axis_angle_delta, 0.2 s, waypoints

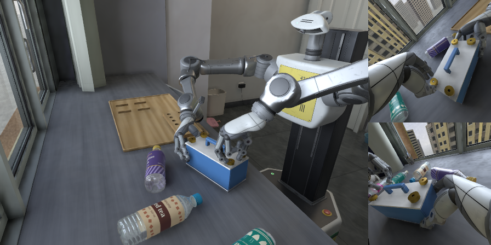R 673 61 40, -16 80 -58, 98 20 0, 85, tips 10 0 134, 26 105 137, 8 98 136, -11 46 60. L 663 235 119, 0 -1 -100, -92 38 0, 26, tips 15 -30 134, 25 -74 136, 7 -71 135, -11 -44 67. Base. Camera 1076 702 521, -43 -79 -43, -88 48 0

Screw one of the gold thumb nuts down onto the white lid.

right position: -0.1 0.1 0.0; rotation: 0.18 -0.10 0.98 0.2; gripper: 7.0; thumb: -0.7 3.1 -0.1; index: -0.1 -0.5 0.1; middle: 0.0 -2.0 -0.3; ring: 0.0 0.0 0.0
left position: 0.0 0.0 -1.1; rotation: -0.44 0.66 0.61 0.1; gripper: 2.8; thumb: 0.0 0.1 0.0; index: 0.0 0.0 0.0; middle: 0.0 -0.1 0.0; ring: 0.0 0.0 0.4
base: 0.0 0.0 0.0
